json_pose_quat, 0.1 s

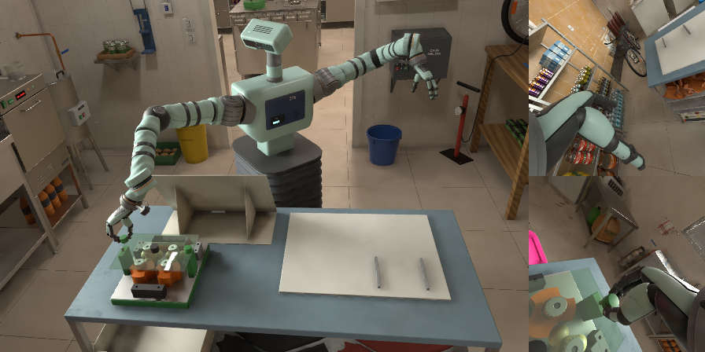R 334 -758 170, 0 1 -100, -26 -97 -1, 18, tips 12 24 104, 19 54 105, 6 53 105. L 360 470 330, 0 0 -100, -100 0 0, 81, tips 13 10 103, 18 -89 104, 3 -89 105. Base. Camera 1490 -814 1003, -76 37 -53, 49 87 -9
{"right": {"position": [0.334, -0.758, 0.170], "rotation": [0.004, -0.991, 0.131, 0.003], "gripper": 0.018, "thumb": [0.012, 0.024, 0.104], "index": [0.019, 0.054, 0.105], "middle": [0.006, 0.053, 0.105]}, "left": {"position": [0.360, 0.470, 0.330], "rotation": [0.001, -0.707, 0.707, -0.002], "gripper": 0.081, "thumb": [0.013, 0.010, 0.103], "index": [0.018, -0.089, 0.104], "middle": [0.003, -0.089, 0.105]}, "base": [0.000, 0.000, 0.000]}

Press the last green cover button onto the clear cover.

{"right": {"position": [0.329, -0.769, 0.157], "rotation": [0.000, -0.990, 0.144, 0.002], "gripper": 0.002, "thumb": [0.013, 0.034, 0.101], "index": [0.019, 0.048, 0.104], "middle": [0.006, 0.050, 0.104]}, "left": {"rotation": [0.000, -0.707, 0.707, -0.002]}}
